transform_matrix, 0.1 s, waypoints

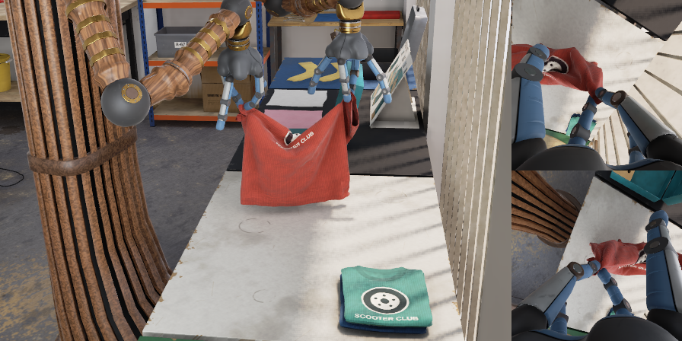R 407 50 340, -8 23 -97, 99 -10 -11, 0, tips 0 -4 178, 124 0 174, 0 15 176, -124 0 174. L 671 204 347, 0 0 -100, 11 99 0, 0, tips 0 10 182, 116 0 177, 0 -8 183, -115 0 177. Base. Camera 1160 -1630 911, -36 85 -39, 92 38 -3
right matrix: 0.123 0.989 -0.084 0.407 0.967 -0.101 0.232 0.050 0.221 -0.110 -0.969 0.340; gripper: 0.000; thumb: 0.000 -0.004 0.178; index: 0.124 0.000 0.174; middle: 0.000 0.015 0.176; ring: -0.124 0.000 0.174
left matrix: -0.994 0.114 0.001 0.671 0.114 0.994 0.001 0.204 -0.001 0.001 -1.000 0.347; gripper: 0.000; thumb: 0.000 0.010 0.182; index: 0.116 0.000 0.177; middle: 0.000 -0.008 0.183; ring: -0.115 0.000 0.177
base: 0.000 0.000 0.000

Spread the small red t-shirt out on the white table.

right matrix: 0.217 0.971 -0.101 0.391 0.932 -0.176 0.316 0.083 0.289 -0.162 -0.943 0.361; thumb: 0.000 0.027 0.154; index: 0.129 0.000 0.171; middle: 0.000 -0.022 0.147; ring: -0.129 0.000 0.171
left matrix: -0.998 0.062 0.000 0.685 0.062 0.998 0.001 0.224 0.000 0.001 -1.000 0.367; thumb: 0.000 -0.028 0.153; index: 0.115 0.000 0.178; middle: 0.000 0.047 0.138
